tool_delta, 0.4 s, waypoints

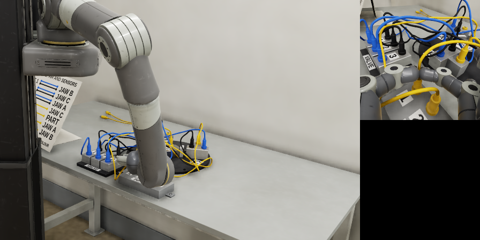R -115 553 1341, -27 24 93, 96 -2 29, 0, tips 0 -13 159, 30 94 177, 0 8 160, -30 94 176. Base. Camera 636, 2 30 96, 100 -6 0

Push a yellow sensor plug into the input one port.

R490499501500499502500t500518488i500500500m500473480r500499500 B500500500
